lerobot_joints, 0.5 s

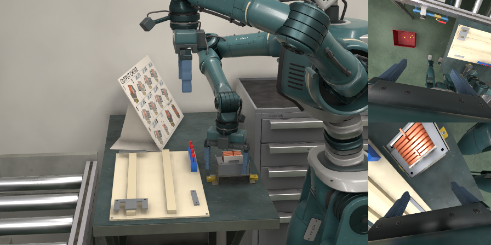R joints 81 36 -115 128 -115 75 31, 285 -123 75, 0 -5 -100, -92 38 -2, 104. L joints 135 46 -111 96 -59 100 -133, 430 234 442, 0 0 -100, 0 -100 0, 110. Torso joints 483. Base. Camera 515 1585 788, -6 -95 -31, -100 6 -1
{"right_j1.pos": 81.4, "right_j2.pos": 35.8, "right_j3.pos": -114.8, "right_j4.pos": 128.5, "right_j5.pos": -114.7, "right_j6.pos": 74.6, "right_j7.pos": 30.7, "right_grip.pos": 94, "left_j1.pos": 134.9, "left_j2.pos": 45.8, "left_j3.pos": -110.8, "left_j4.pos": 95.9, "left_j5.pos": -58.7, "left_j6.pos": 99.7, "left_j7.pos": -132.8, "left_grip.pos": 100, "t1.pos": 482.8, "forward.pos": 0.0, "left.pos": 0.0, "turn_left.pos": 0.0}

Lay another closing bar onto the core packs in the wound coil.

{"right_j1.pos": 78.5, "right_j2.pos": 33.8, "right_j3.pos": -109.7, "right_j4.pos": 122.8, "right_j5.pos": -113.9, "right_j6.pos": 75.7, "right_j7.pos": 47.8, "right_grip.pos": 94, "left_j1.pos": 134.9, "left_j2.pos": 45.8, "left_j3.pos": -110.8, "left_j4.pos": 95.9, "left_j5.pos": -58.6, "left_j6.pos": 99.8, "left_j7.pos": -132.8, "left_grip.pos": 100, "t1.pos": 482.7, "forward.pos": -0.2, "left.pos": -0.1, "turn_left.pos": 0.0}
